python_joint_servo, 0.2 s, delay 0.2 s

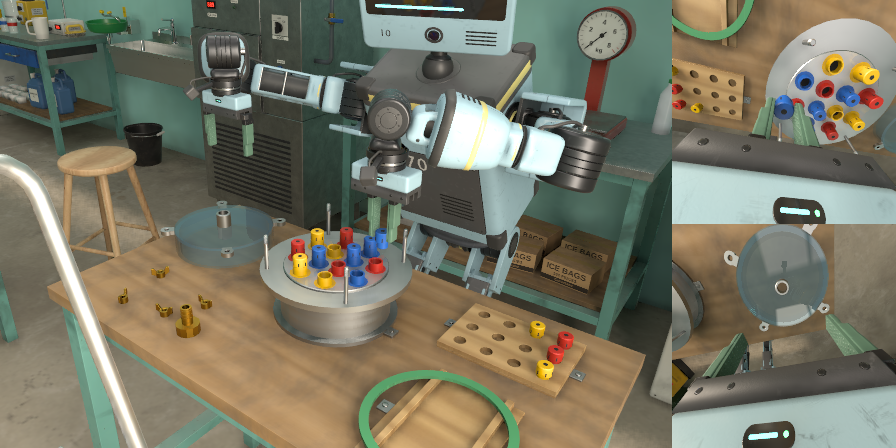R joints 132 63 -81 109 -75 109 -131, 444 -338 1096, 0 0 -100, 0 -100 0, 110. L joints 128 30 -84 87 -80 102 -120, 539 151 1066, 0 0 -100, 1 -100 0, 25. Torso joints 411. Base. Camera 1315 649 1522, -71 -55 -43, -62 79 1
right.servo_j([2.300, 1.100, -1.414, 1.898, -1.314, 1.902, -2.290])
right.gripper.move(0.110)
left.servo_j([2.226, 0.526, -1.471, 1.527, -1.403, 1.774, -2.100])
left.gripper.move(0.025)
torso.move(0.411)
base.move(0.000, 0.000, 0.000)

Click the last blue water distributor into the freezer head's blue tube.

right.servo_j([2.300, 1.101, -1.413, 1.899, -1.314, 1.902, -2.289])
left.servo_j([2.166, 0.420, -1.497, 1.441, -1.463, 1.708, -2.094])
left.gripper.move(0.015)
